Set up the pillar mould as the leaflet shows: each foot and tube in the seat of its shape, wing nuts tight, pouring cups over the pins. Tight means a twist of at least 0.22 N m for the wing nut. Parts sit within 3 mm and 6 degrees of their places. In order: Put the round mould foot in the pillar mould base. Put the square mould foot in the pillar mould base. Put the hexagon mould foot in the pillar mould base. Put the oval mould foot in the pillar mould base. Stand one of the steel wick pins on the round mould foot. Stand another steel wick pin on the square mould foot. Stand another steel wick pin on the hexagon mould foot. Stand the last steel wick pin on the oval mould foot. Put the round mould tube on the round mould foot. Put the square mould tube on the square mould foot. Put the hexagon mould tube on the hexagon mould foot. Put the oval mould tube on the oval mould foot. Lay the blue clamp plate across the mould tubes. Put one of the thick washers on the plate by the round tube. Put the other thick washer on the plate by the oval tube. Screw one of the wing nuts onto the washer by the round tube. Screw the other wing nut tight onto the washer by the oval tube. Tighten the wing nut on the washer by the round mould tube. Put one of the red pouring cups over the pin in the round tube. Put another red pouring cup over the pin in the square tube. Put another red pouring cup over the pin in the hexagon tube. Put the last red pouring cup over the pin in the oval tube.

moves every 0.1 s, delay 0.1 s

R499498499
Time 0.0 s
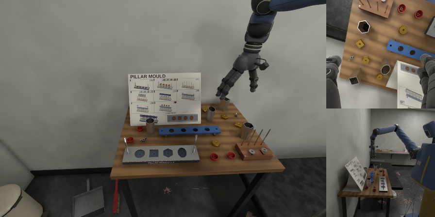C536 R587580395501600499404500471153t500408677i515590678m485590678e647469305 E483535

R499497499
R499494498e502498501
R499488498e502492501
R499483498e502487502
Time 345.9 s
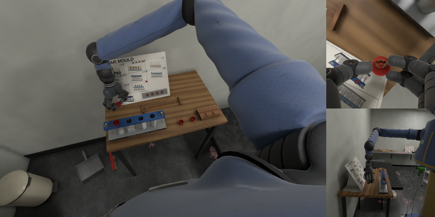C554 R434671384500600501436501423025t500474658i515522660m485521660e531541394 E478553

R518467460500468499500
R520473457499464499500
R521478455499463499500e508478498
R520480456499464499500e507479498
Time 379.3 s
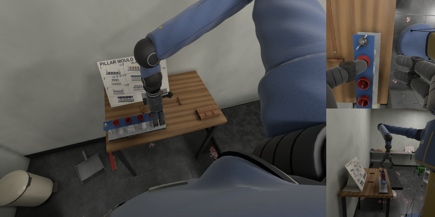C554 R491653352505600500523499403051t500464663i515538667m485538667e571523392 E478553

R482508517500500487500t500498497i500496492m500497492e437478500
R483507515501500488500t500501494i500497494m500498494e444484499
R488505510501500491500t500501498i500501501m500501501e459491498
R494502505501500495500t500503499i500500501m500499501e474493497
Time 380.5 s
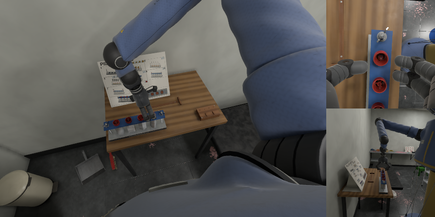C554 R484657360526597500522494403045t500466658i515533660m485533660e545514391 E478553

R501510498506498496500
R502512498
R503512499
R504511500
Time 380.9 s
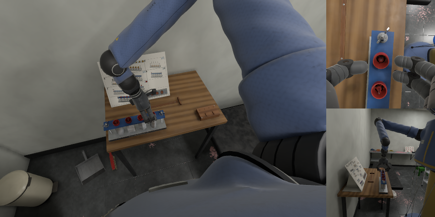C554 R485662360530595506524499403045t500466658i515533660m485534660e538517392 E478553

R504509500
R502505499
R500503498
hold
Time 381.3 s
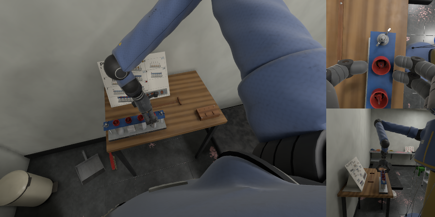C554 R486666360530595506524499403045t500466658i515533660m485534660e538520392 E478553

hold
hold
hold
R500499499
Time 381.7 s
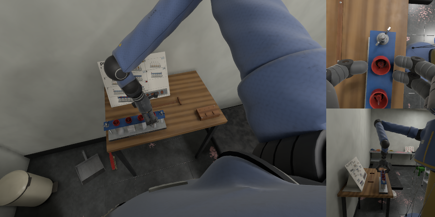C554 R486666360530595506524499403045t500466658i515533660m485534660e538520392 E478553

Rt500506500i500496500m500496500
Rt500507500m500495500
Ri500496500
Rt500503500i500496501m500501500
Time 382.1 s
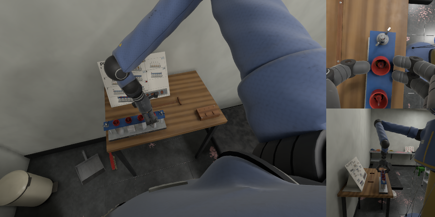C554 R486666360530595506524499403037t500472658i515530660m485532660e538520393 E478553

Rt500502500i500496500
Ri500495500
Rt500502500i500495500
Rt500502500i500495500
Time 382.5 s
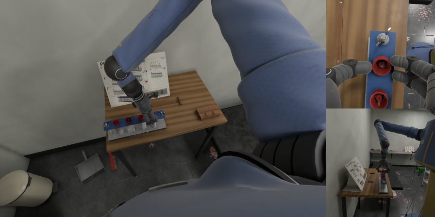C554 R486666360530595506524499403034t500473658i515525660m485533660e538520392 E478553

Rt500502500i500495500
Rt500498500i500500499m500499500
Rt500500499i500499499m500497499
Rt500502498m500496499
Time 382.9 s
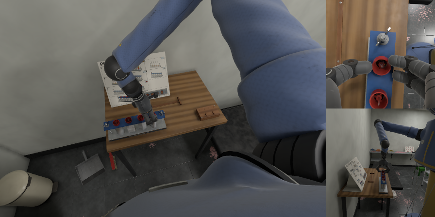C554 R486666360530595506524499403033t500473659i515523660m485533660e538520393 E478553

Ri500498499
hold
hold
hold
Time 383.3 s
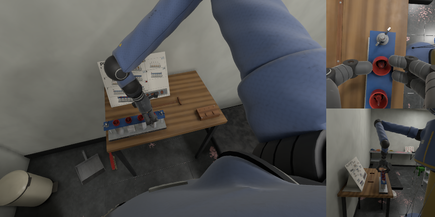C554 R486666360530595506524499403031t500474658i515523660m485532660e538520393 E478553

hold
Rm500496499
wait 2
R500498499500500501500
R500497499500500502500
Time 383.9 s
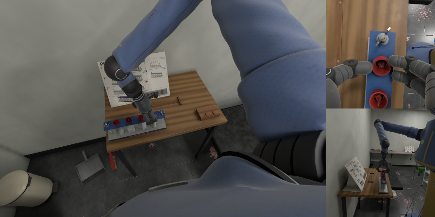C554 R487666360529596506524499403031t500474657i515523660m485532660e539520393 E478553

R500497500499500504500i500497499
R500497500498500507500
R500496499497501509500
R500496498497500510500t500502500
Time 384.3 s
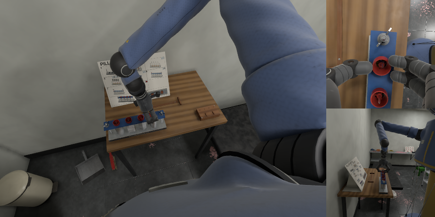C554 R487666361522597504524498403030t500474657i515523660m485529659e546520393 E478553

R499497499497500510500e542504500
R499498499497500510500i500497499m500499500
R499498499497500509500
R500499499498500508500t500502499i500496499
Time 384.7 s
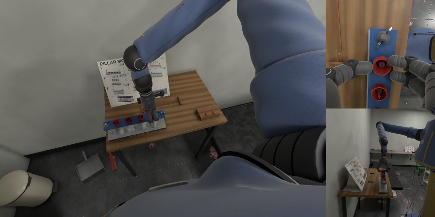C554 R486665360508600500524498403029t500474658i515523660m485528659e562521393 E478553

R500499499498500506500t500503499m500499500
R499499498
R499499498500500502500
R499499498500500501500
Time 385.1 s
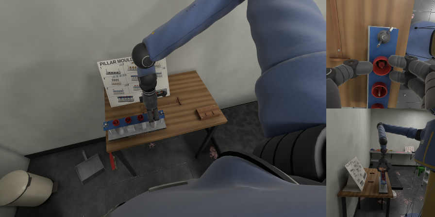C554 R485665360501600497525497403028t500475658i515523660m485527659e571523392 E478553

hold
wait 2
R499500499
hold
R499501499
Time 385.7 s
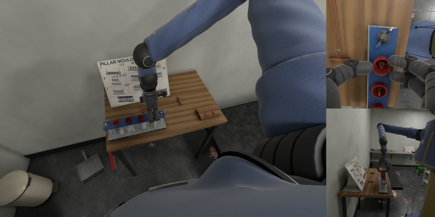C554 R485665360500600497525497403028t500475658i515523660m485527659e573524392 E478553

R500501499
R500501499
R499501498
R499501498
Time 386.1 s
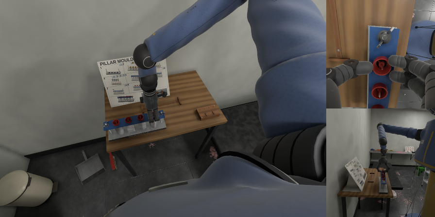C554 R486666360500600497525497403028t500475658i515523660m485527659e573525392 E478553

R499501499
hold
R500500499
R500500499
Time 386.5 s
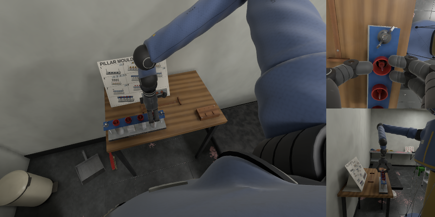C554 R485667360500600497525497403028t500475658i515523660m485527659e573525392 E478553

R499501498
R499499499
R500498499
hold
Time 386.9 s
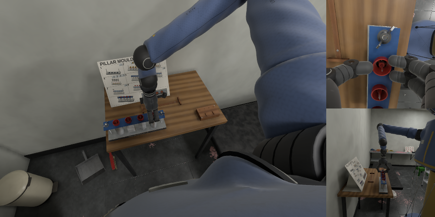C554 R485667361500600497525497403028t500475658i515523660m485527659e573525393 E478553

hold
hold
hold
hold
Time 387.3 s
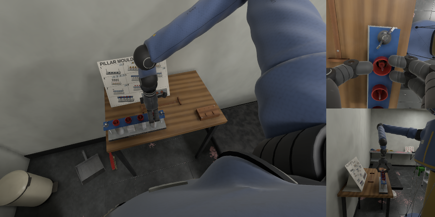C554 R486667360500600497525497403028t500475658i515523660m485527659e573525392 E478553

Rt500501500
R499498498i500499500
R499497498t500499500i500501500m500501500
R499497499t500498500i500503500m500503500
R499494499t500496500i500504500m500504500
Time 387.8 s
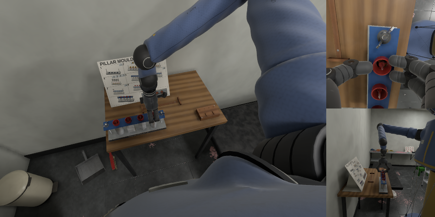C554 R485666360500600497525497403030t500474658i515524660m485528659e573525392 E478553

R500490499t500495500i500505500m500505500
R500482498t500494500i500507500m500503500
R503475499m500501501
R514471502
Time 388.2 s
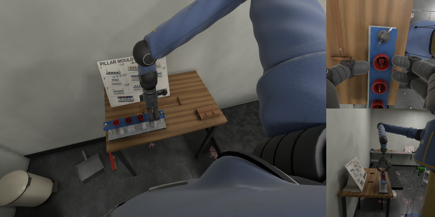C554 R486659360500600497525497403042t500468658i515531660m485532659e576521391 E478553

R526471504e535481487
R534473506501500500500
R535476507502500499500
R530480505
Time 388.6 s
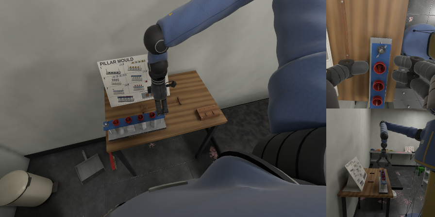C554 R499648363500600499525499403043t500467658i515532660m485532660e593513385 E478553

R522484504501500499500
R514489503
R508493501
R503496500
